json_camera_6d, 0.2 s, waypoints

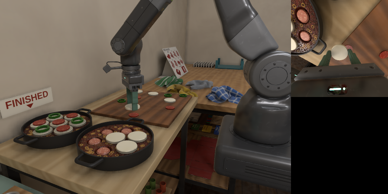R -51 29 759, 2 96 29, -34 -27 90, 55. Base. Camera 320, -1 -96 -29
{"arm": {"position": [-0.051, 0.029, 0.759], "rotation": [-0.938, 0.115, -0.326, -0.345, -0.265, 0.900], "gripper": 0.055}, "base": [0.000, 0.000, 0.000]}

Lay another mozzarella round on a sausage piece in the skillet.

{"arm": {"position": [-0.064, 0.044, 0.709], "rotation": [-0.938, 0.110, -0.327, -0.345, -0.262, 0.901], "gripper": 0.055}, "base": [0.000, 0.000, 0.000]}
